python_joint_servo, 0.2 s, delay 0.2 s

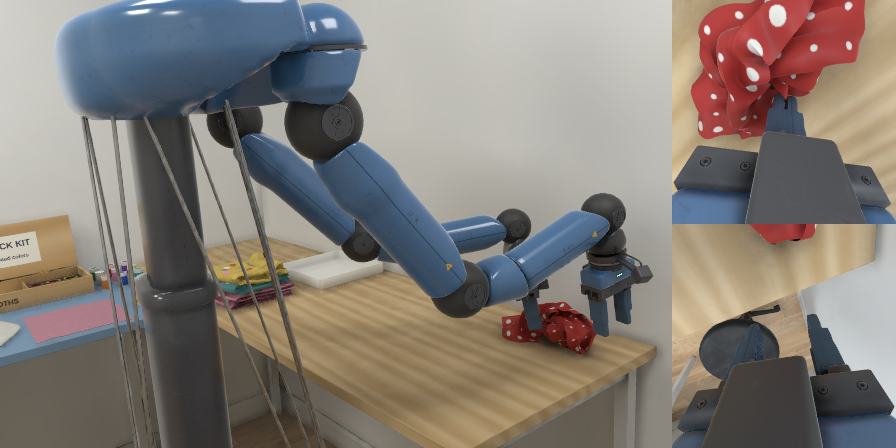R joints 4 31 81 3 -102 -95, 642 -246 903, 17 3 -99, 99 2 17, 51. L joints -26 37 61 1 -87 -16, 623 -59 849, 16 -10 -98, -67 -74 -3, 2. Torso joints 667. Base. Camera -304 -1041 1368, 42 88 -20, 89 -44 -7
right.servo_j([0.071, 0.537, 1.416, 0.046, -1.787, -1.653])
right.gripper.move(0.051)
left.servo_j([-0.461, 0.639, 1.066, 0.021, -1.511, -0.282])
left.gripper.move(0.002)
torso.move(0.667)
base.move(0.000, 0.000, 0.000)

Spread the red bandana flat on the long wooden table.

right.servo_j([0.071, 0.537, 1.415, 0.045, -1.786, -1.653])
left.servo_j([-0.463, 0.613, 1.141, 0.021, -1.561, -0.278])
left.gripper.move(0.000)
